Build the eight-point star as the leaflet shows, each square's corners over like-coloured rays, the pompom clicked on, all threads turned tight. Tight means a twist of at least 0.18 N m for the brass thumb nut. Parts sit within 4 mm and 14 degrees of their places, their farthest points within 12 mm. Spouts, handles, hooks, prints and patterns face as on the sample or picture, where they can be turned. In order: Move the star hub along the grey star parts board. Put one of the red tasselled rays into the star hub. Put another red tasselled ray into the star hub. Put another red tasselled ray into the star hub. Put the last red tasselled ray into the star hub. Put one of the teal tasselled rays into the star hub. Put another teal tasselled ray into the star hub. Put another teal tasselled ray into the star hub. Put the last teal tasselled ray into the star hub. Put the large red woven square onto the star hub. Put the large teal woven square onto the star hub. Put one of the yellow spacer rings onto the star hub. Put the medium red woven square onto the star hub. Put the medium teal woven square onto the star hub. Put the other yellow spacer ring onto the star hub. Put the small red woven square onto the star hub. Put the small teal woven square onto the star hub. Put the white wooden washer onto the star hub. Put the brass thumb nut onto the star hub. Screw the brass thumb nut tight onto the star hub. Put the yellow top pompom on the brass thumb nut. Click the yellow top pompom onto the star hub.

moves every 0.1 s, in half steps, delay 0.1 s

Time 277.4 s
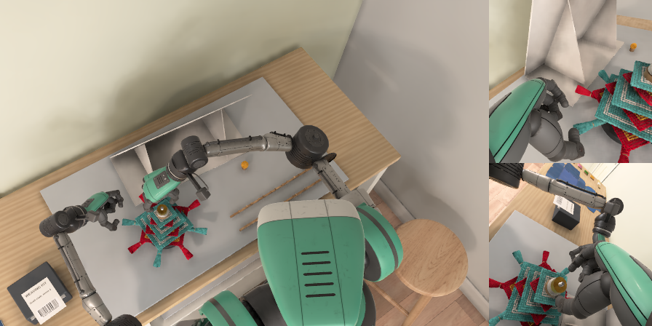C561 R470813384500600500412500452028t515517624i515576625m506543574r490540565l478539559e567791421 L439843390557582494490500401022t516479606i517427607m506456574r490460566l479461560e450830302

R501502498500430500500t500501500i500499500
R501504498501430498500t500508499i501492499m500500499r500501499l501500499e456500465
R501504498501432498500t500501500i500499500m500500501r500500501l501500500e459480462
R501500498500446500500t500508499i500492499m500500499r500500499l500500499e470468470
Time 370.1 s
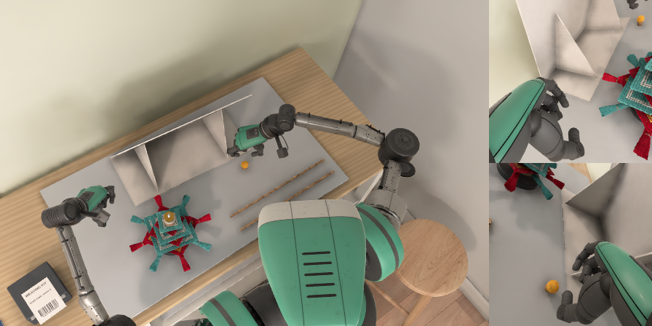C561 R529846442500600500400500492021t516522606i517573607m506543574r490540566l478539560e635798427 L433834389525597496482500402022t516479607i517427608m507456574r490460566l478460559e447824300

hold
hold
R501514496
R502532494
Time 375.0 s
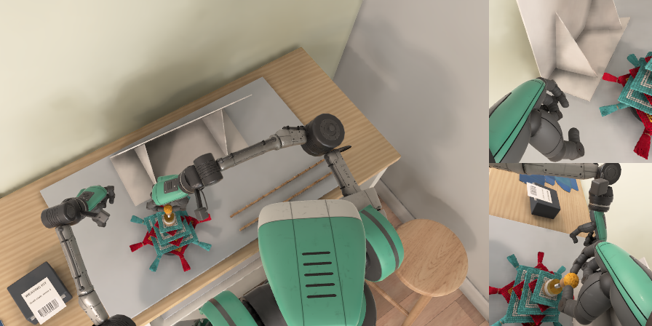C561 R476811379500600499400500492009t518530607i518563608m506545563r490542556l478541551e574775421 L433834389526597496482500402022t516479607i517427608m507456574r490460566l478460559e447824300

R503518499
R500514500
R499510502
R500508500
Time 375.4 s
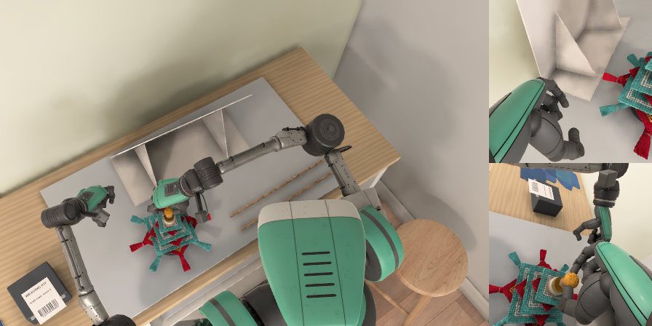C561 R476815379500600499400500492009t518530606i518563608m506545563r490542556l478541551e574776422 L433834389526597496482500402022t516479607i517427608m507456574r490460566l478460559e447824300

hold
hold
hold
R501502503t500508497i502489495r500501500
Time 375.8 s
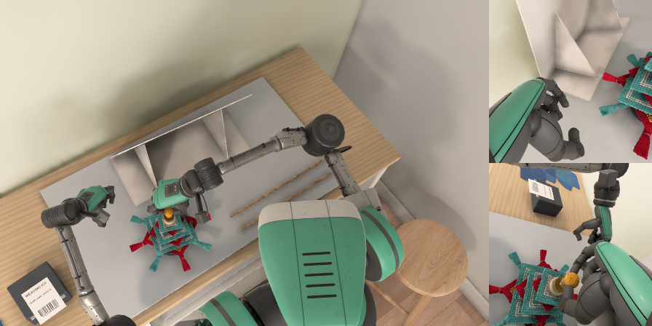C561 R476815379500600499400500492009t518530606i518562608m506545563r490542556l478541551e574776422 L433834389525597496482500402022t516479607i517427608m507456574r490460566l478460559e447824300

R501500503t500509496i502488494
R499498502
R499500502503500499500
R499502502t500509496
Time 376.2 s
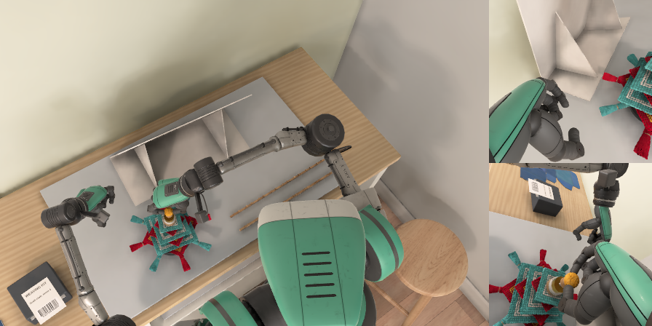C561 R476815379500600499400500492009t518530606i518562608m506545563r490543556l478541551e574776422 L433834389526597496482500402022t516479607i517427608m507456574r490460566l478460559e447824300

R499504502
R500504500
R502506501
R502506501
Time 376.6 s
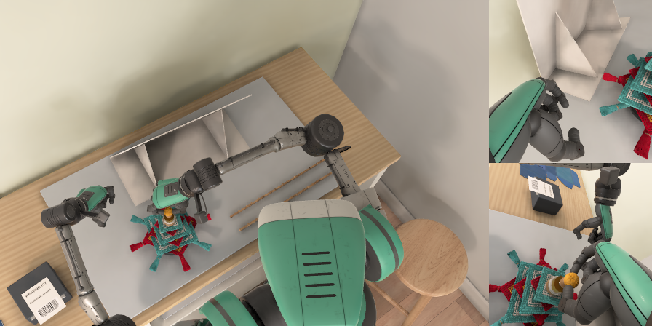C561 R475816380501600500400501492009t518530606i518562608m506545563r490543556l478541551e574776422 L433834389526597496482500402022t516479607i517427608m507456574r490460566l478460559e447824300

hold
R500502500
hold
hold
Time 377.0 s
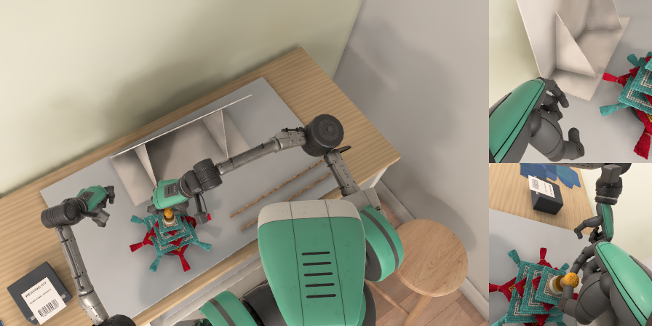C561 R476817380501600500400501492009t518530606i518562608m506545563r490543556l478541551e574777422 L433834389526597496482500402022t516479607i517427608m507456574r490460566l478460559e447824300

hold
Rt500505498i501494497
Rt499500500i500499500
Rt500499500i500501500
Rt500498500i500501500
Rt500497500i500501499
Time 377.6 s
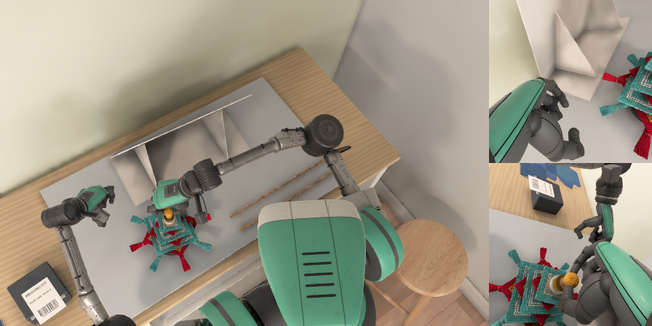C561 R476817380501600500400501492010t518529607i517564609m506545563r490543556l478541551e574777422 L433834389526597496482500402022t516479607i517427608m507456574r490460566l478460559e447824300

Rt500497500i500502499
hold
Rt500500499i500502500m500499503r500499502l500499501
Rm500499506r500500504l501497503
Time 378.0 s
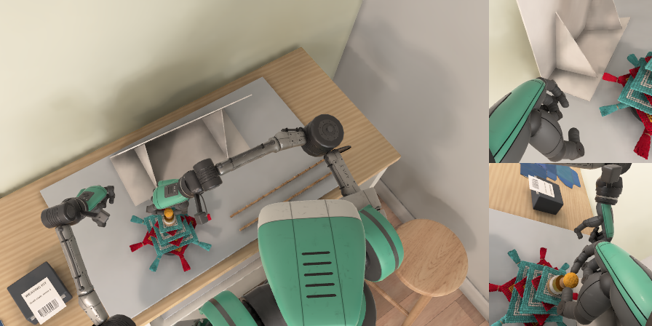C561 R476817380501600500400501492015t518526607i517566608m506545563r490543556l478541551e574777422 L433834389526597496482500402022t516479607i517427608m507456574r490460566l478460559e447824300

Rt500501500r500499503l501498505
R501494498m500500506r500498506
R503490499m500500505r500498505l500500502
R503488499t500505500i501495500m500499505r500499505l500500504
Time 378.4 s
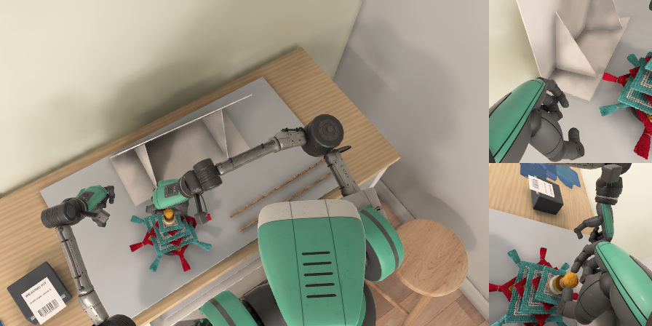C561 R476817380501600500400501492014t518526606i517567608m506544568r490542560l479539555e574777422 L433834389526597496482500402022t516479607i517427608m507456574r490460566l478460559e447824300

Rr500500503
Ri500495500
Rt500499500i499500500
R500500500t500504497i501494497m500500499r500500499l501500499
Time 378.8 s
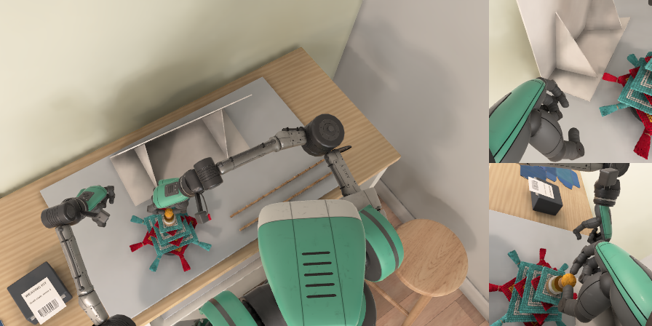C561 R476815380501600500400501492009t518530607i518564608m506543574r490540566l478539559e574776422 L433834389526597496482500402022t516479607i517427608m507456574r490460566l478460559e447824300

Rt501510495i502489494m500500497r500500497l501500497
Rt501514493i503486492
Rm500500497r500500497l501500497
Rt502516492i503484492m500500497r500500497
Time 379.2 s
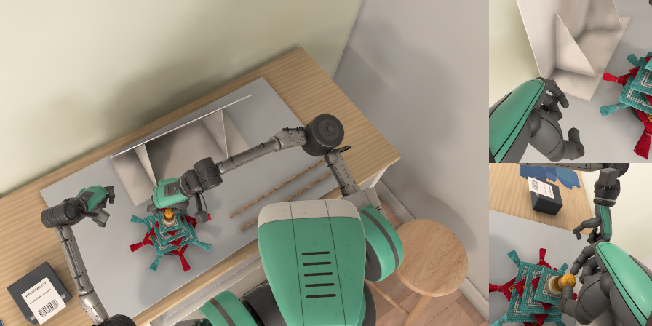C561 R476815380501600500400501492008t518530606i518563608m506543572r490540564l479539557e574776422 L433834389526597496482500402022t516479607i517427608m507456574r490460566l478460559e447824300

Rm500500497l501501498
Rm500500497r500500497l500500498
hold
R501504498m500500497r500501497l500500498
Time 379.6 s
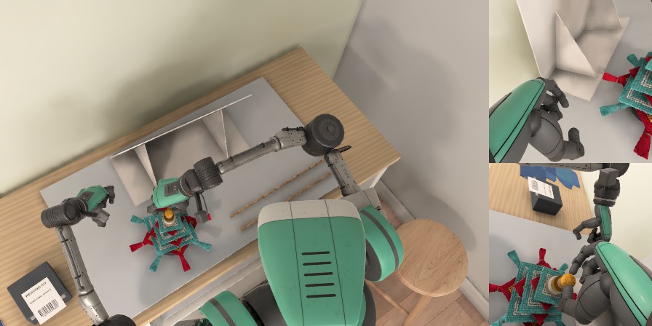C561 R476815380501600500400501492008t518530607i519563608m506543568r490540560l479539554e574776422 L433834389526597496482500402022t516479607i517427608m507456574r490460566l478460559e447824300

R501508498
R501512498m500500497r500501498l500501499
R501516498
R501522498
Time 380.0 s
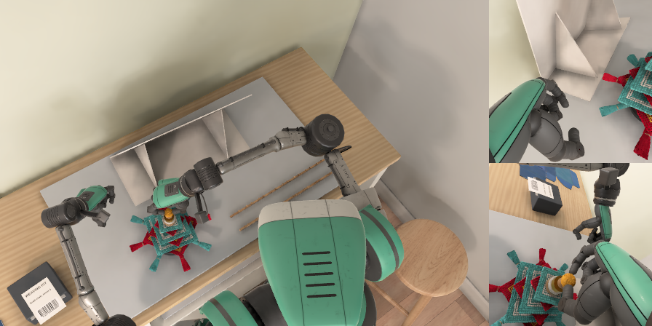C561 R476816380500600500400500492008t518530606i519563608m507543564r490541557l479540552e574777422 L433834389525597496482500402022t516479607i517427608m507456574r490460566l478460559e447824300

R501526498t501515493m500501499r499501499l500501499
R501528498
hold
Rm500501499r500501499l500501499
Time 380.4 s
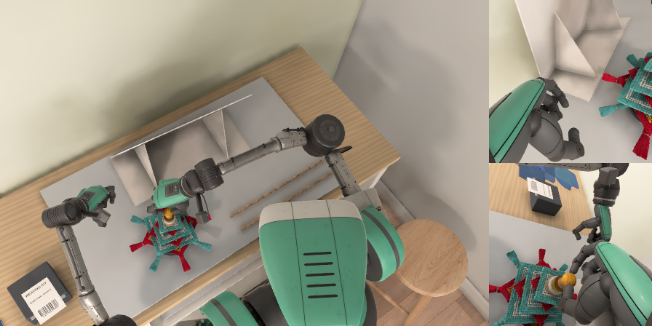C561 R476816380499600500400499492009t518530605i519564608m506544563r490542557l478541551e574777422 L433834389525597496482500402022t516479607i517427608m507456574r490460566l478460559e447824300

R501526498499500496500
hold
hold
R501512498
R501502498t501511496i501487495
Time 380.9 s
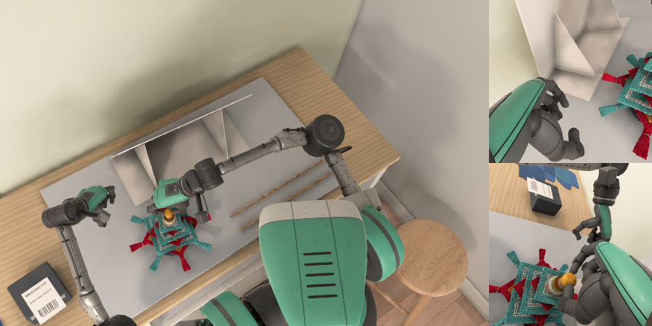C561 R476816380499600499400499493009t518530605i519564607m506545562r490543556l478542550e574777422 L433834389525597496482500402022t516479607i517427608m507456574r490460566l478460559e447824300

R501500498t500504498i500495498
Rt500500499i500500499
Rt500498500i500502500
Rt500497501i500502500
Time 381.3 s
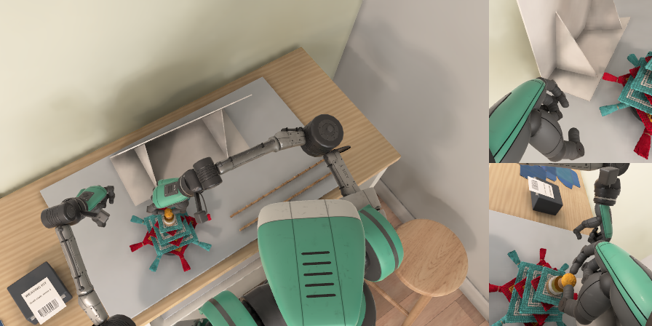C561 R476816380501600500400501492009t518530606i519564608m506545562r490543556l478542550e574777422 L433834389526597496482500402022t516479607i517427608m507456574r490460566l478460559e447824300

Rt500497500i500503500
Rt500494501i500506500m500499502r500499502l500499501
Rt499493501i499507500m500499506r500497503l501497503
Rt499495500i498505500r500498506l500499504
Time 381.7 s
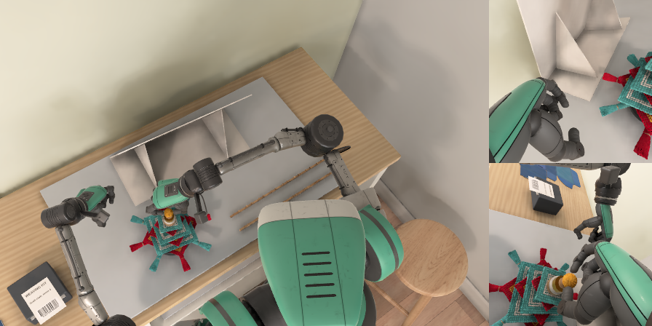C561 R476816380501600500400501492014t518527606i519567608m506545562r490543556l478542550e574777422 L433834389525597496482500402022t516479607i517427608m507456574r490460566l478460559e447824300

Rm500500506r500499504l501499503
Rm500500506r500500503l501500505
Rm500500505r500500502
R500498500r500500502l500500504
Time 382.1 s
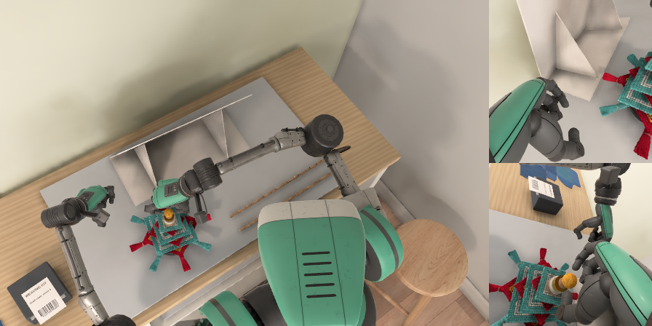C561 R476816380501600500400501492022t517521606i517573608m506544571r490540562l479539555e574777422 L433834389525597496482500402022t516479607i517427608m507456574r490460566l478460559e447824300

R500486500m500500502r500500502l500500502
R502472501r500500502e505484497
R507454504r500500502e509476497
R517442514498502499500
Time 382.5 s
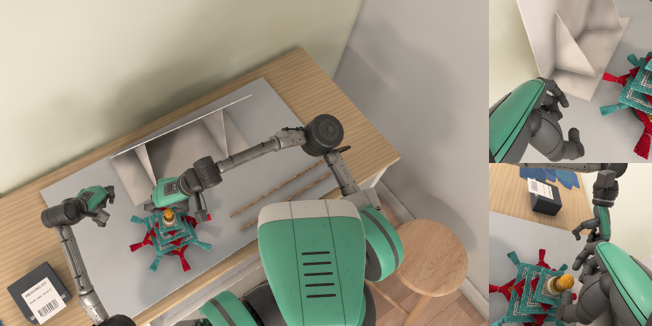C561 R476814380501600500400501492022t517521606i517573608m506544574r490540564l479539559e574776422 L433834389526597496482500402022t516479607i517427608m507456574r490460566l478460559e447824300

R537450528492508500500
R561470546487512500500
R583486564485514502500e595516538
R596492574483516501500e611518535
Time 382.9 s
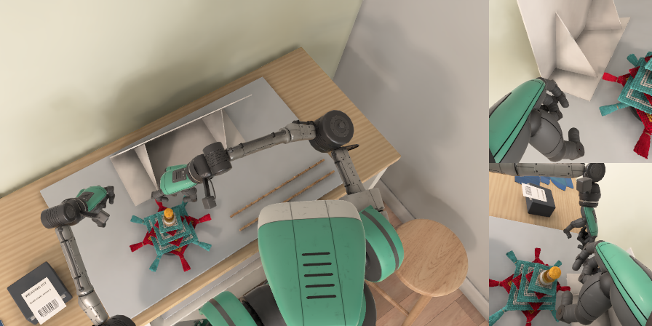C561 R482804385501600495400500497022t517521606i517573608m506544574r490540566l479539559e582774424 L433834389526597496482500402022t516479607i517427608m507456574r490460566l478460559e447823300

R602494576482518498500
R602494576482518498500
R593494571482518498500
R583496562484516499500
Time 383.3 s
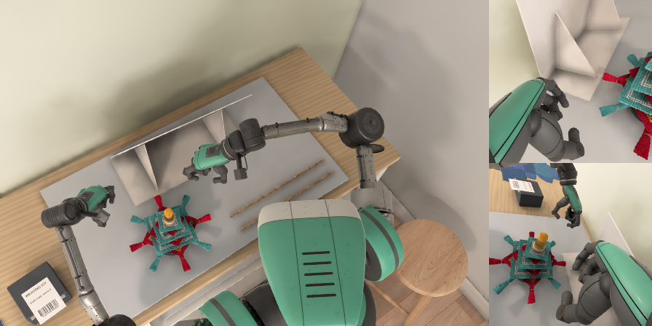C561 R502803400498599483400500509022t517521606i517573608m506544574r490540566l479539559e605779430 L433834389526597496482500402022t516479607i517427608m507456574r490460566l478460559e447824300

R560498544488510498500
R537498528494506498500
R517500512e520496496
Re511494497
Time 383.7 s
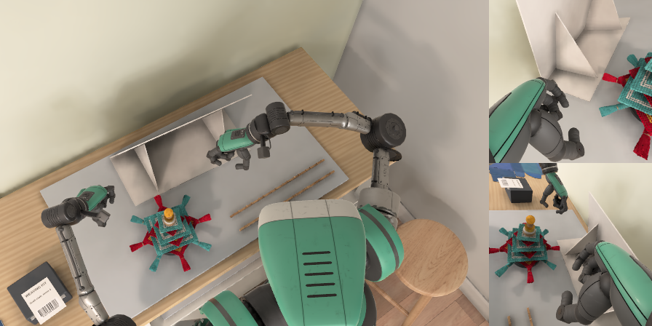C561 R514802408497597475401501517022t517521606i517573608m506544574r490540566l479539559e620784430 L433834389525597496482500402022t516479607i517427608m507456574r490460566l478460559e447824300

hold
R500498500
hold
hold
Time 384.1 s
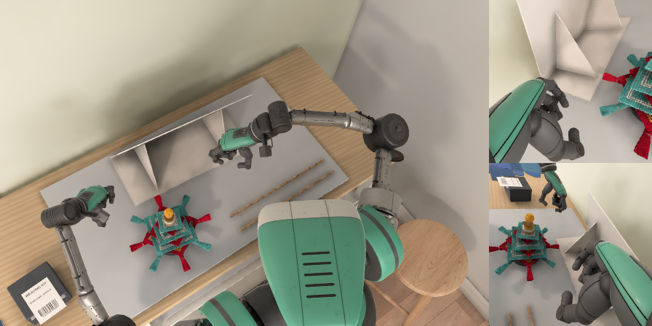C561 R516802409497597475402502518022t517521606i517573608m506544574r490540566l479539559e621783430 L433834389525597496482500402022t516479607i517427608m507456574r490460566l478460559e447824300

hold
hold
hold
hold
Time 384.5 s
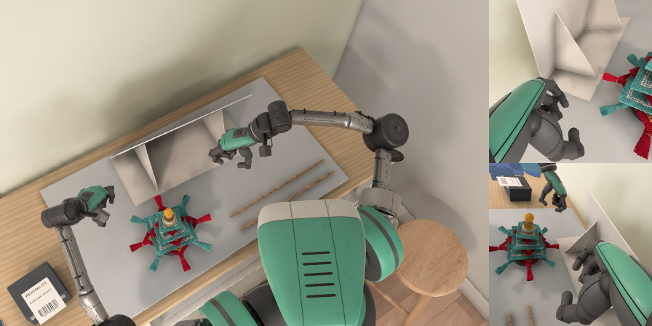C561 R516802409497597475402502518022t517521606i517573608m506544574r490540566l479539559e621783430 L433834389526597496482500402022t516479607i517427608m507456574r490460566l478460559e447824300

hold
hold
hold
hold
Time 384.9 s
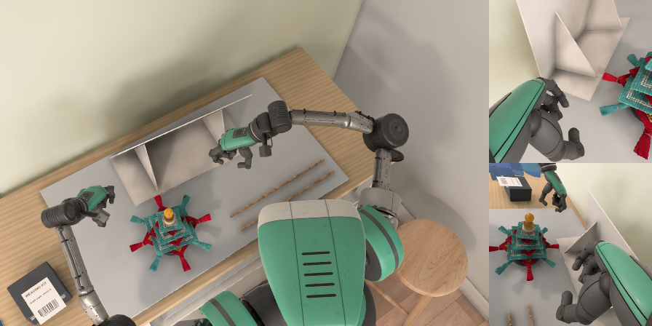C561 R516802409497597475402502518022t517521606i517573608m506544574r490540566l479539559e621783430 L433834389526597496482500402022t516479607i517427608m507456574r490460566l478460559e447824300

done
